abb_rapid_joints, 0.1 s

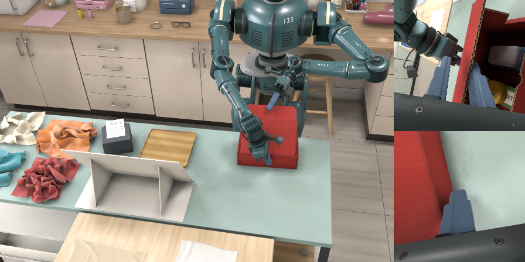R joints 82 -6 -103 28 117 -74 -62, 584 31 55, -12 32 -94, 99 3 -11, 0. L joints 81 37 -98 136 12 -74 10, 437 20 198, 80 -40 -46, -51 -2 -86, 24. Torso joints 388. Base. Camera 1784 63 1273, -73 -19 -66, -19 98 -6
T_ROB_R: MoveAbsJ [81.8,-5.6,-102.7,27.6,116.8,-73.6,-62.2], vmax, fine, tool0;
T_ROB_R: g_MoveTo 0.0;
T_ROB_L: MoveAbsJ [80.6,37.0,-97.8,136.3,12.3,-73.8,9.8], vmax, fine, tool0;
T_ROB_L: g_MoveTo 23.9;
Set_torso [387.7];
Set_base [0.0,0.0,0.0];

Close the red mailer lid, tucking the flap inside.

T_ROB_L: g_MoveTo 0.0;
